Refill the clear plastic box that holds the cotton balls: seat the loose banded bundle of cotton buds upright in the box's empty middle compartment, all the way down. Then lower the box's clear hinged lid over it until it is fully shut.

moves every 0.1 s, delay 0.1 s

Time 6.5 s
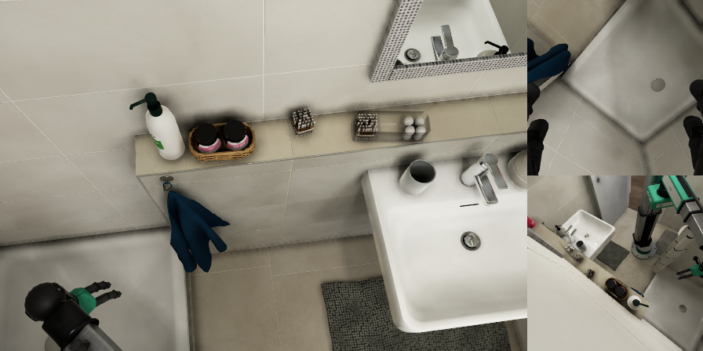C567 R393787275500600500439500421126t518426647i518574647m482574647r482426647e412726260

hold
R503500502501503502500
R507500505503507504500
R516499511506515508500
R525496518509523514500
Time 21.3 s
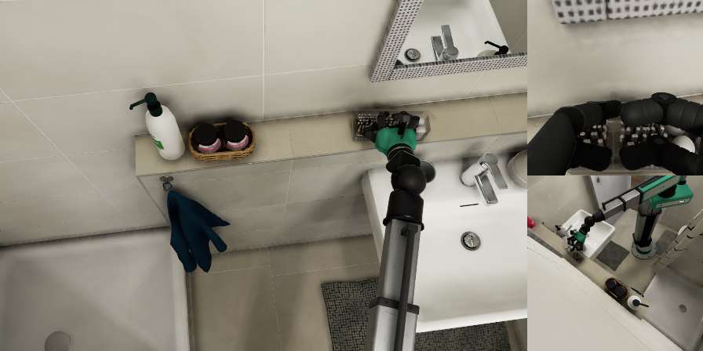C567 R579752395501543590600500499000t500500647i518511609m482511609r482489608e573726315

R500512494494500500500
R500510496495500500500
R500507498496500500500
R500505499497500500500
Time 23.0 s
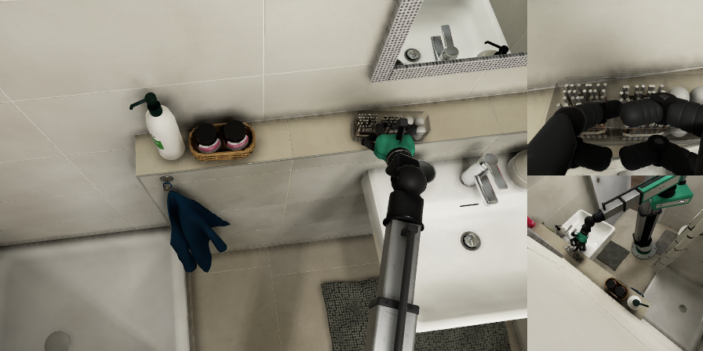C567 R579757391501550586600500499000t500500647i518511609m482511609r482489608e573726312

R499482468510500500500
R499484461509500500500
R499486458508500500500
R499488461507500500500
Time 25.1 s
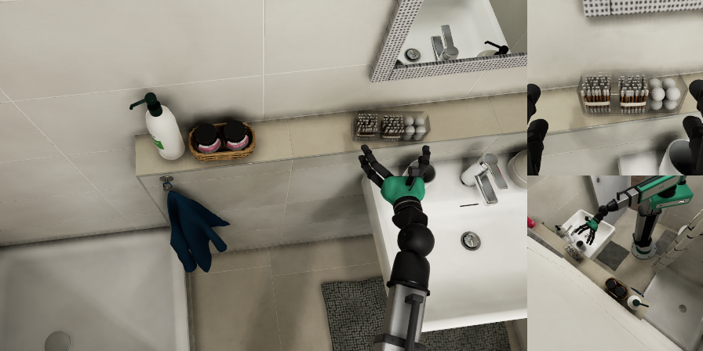C567 R579745365501532595600500499126t518426647i518573647m482573647r482426647e572726282

hold
hold
hold
hold
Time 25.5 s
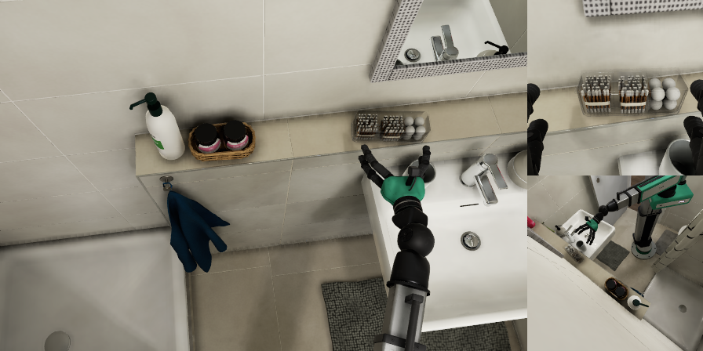C567 R579745365501532595600500499126t519426647i518574647m482574646r482426647e572726282

hold
hold
hold
hold
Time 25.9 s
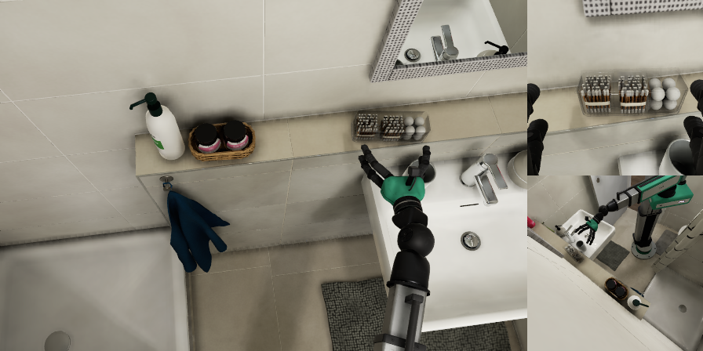C567 R579745365501532595600500499126t519426647i518574647m482574646r482426647e572726282

done
